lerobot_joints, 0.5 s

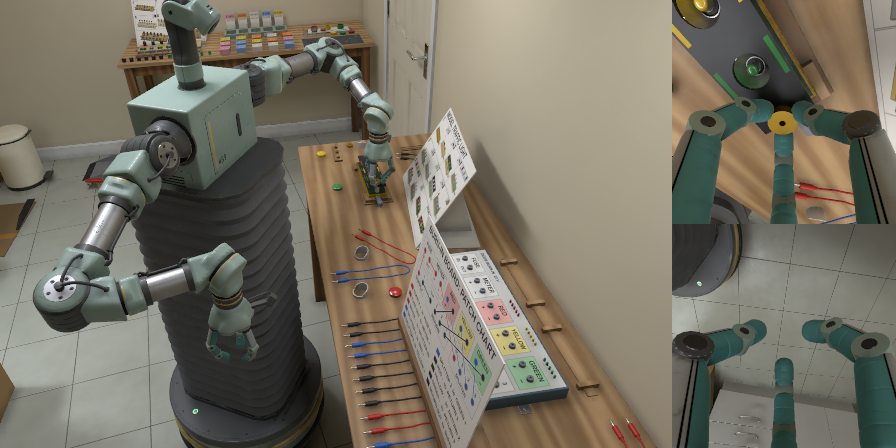R joints 16 75 -30 131 106 -111 157, 302 -384 107, -2 -2 -100, 29 -96 1, 35, tips 0 -25 147, 22 13 147, -22 13 147. L joints 84 79 -113 112 -123 76 41, 349 447 72, -1 -1 -100, 89 45 -2, 19, tips 0 16 146, 16 -9 146, -16 -9 146. Torso joints 432. Base. Camera 838 -1031 1016, -33 74 -58, 93 37 -4
{"right_j1.pos": 15.9, "right_j2.pos": 74.7, "right_j3.pos": -30.5, "right_j4.pos": 131.4, "right_j5.pos": 105.6, "right_j6.pos": -110.9, "right_j7.pos": 156.8, "right_grip.pos": 25, "right_thumb_x.pos": 0.0, "right_thumb_y.pos": -25.4, "right_thumb_z.pos": 147.0, "right_index_x.pos": 21.8, "right_index_y.pos": 13.4, "right_index_z.pos": 146.8, "right_middle_x.pos": -22.3, "right_middle_y.pos": 13.1, "right_middle_z.pos": 146.9, "left_j1.pos": 84.4, "left_j2.pos": 79.5, "left_j3.pos": -113.0, "left_j4.pos": 112.3, "left_j5.pos": -123.2, "left_j6.pos": 76.1, "left_j7.pos": 41.2, "left_grip.pos": 14, "left_thumb_x.pos": 0.0, "left_thumb_y.pos": 16.1, "left_thumb_z.pos": 146.2, "left_index_x.pos": 15.9, "left_index_y.pos": -9.3, "left_index_z.pos": 146.0, "left_middle_x.pos": -15.8, "left_middle_y.pos": -9.3, "left_middle_z.pos": 146.2, "t1.pos": 432.3, "forward.pos": 0.0, "left.pos": 0.0, "turn_left.pos": 0.0}

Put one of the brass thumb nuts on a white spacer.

{"right_j1.pos": 15.9, "right_j2.pos": 74.6, "right_j3.pos": -30.5, "right_j4.pos": 131.3, "right_j5.pos": 105.6, "right_j6.pos": -110.9, "right_j7.pos": 156.8, "right_grip.pos": 25, "right_thumb_x.pos": 0.0, "right_thumb_y.pos": -25.4, "right_thumb_z.pos": 147.0, "right_index_x.pos": 22.0, "right_index_y.pos": 13.3, "right_index_z.pos": 147.0, "right_middle_x.pos": -22.3, "right_middle_y.pos": 13.2, "right_middle_z.pos": 147.0, "left_j1.pos": 90.0, "left_j2.pos": 78.6, "left_j3.pos": -120.0, "left_j4.pos": 112.2, "left_j5.pos": -121.9, "left_j6.pos": 74.1, "left_j7.pos": -33.9, "left_grip.pos": 3, "left_thumb_x.pos": 0.0, "left_thumb_y.pos": 9.0, "left_thumb_z.pos": 143.0, "left_index_x.pos": 6.6, "left_index_y.pos": -2.6, "left_index_z.pos": 141.1, "left_middle_x.pos": -6.0, "left_middle_y.pos": -4.5, "left_middle_z.pos": 142.0, "t1.pos": 432.5, "forward.pos": 0.0, "left.pos": 0.0, "turn_left.pos": 0.0}
